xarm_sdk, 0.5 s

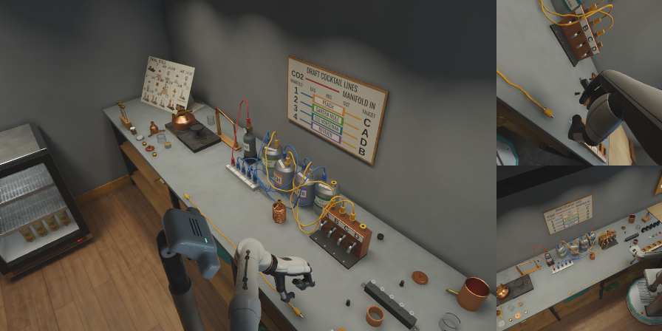R 292 309 931, 21 -40 -89, 89 45 1, 18, tips 24 39 155, 24 95 157, 9 62 105, -14 57 94, -30 56 84. Base. Camera 51 -323 2029, 11 78 -61, 98 -19 -6
arm.set_servo_cartesian([291.8, 308.8, 930.6, 179.6, 26.7, 116.3])
arm.set_gripper_position(114)
arm.move_thumb(24.5, 38.8, 154.6)
arm.move_index(24.2, 94.9, 156.7)
arm.move_middle(8.8, 61.9, 105.4)
arm.move_ring(-13.9, 57.2, 93.8)
arm.move_little(-30.1, 55.7, 84.4)
base.move(0.0, 0.0, 0.0)

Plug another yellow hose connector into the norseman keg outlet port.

arm.set_servo_cartesian([294.6, 306.5, 871.5, 179.6, 26.8, 116.3])
arm.move_thumb(24.5, 38.9, 154.6)
arm.move_index(24.0, 95.1, 156.1)
arm.move_middle(8.7, 62.1, 105.0)
arm.move_ring(-14.0, 57.2, 93.3)
arm.move_little(-29.9, 55.9, 84.1)
base.move(0.0, -0.1, 0.0)
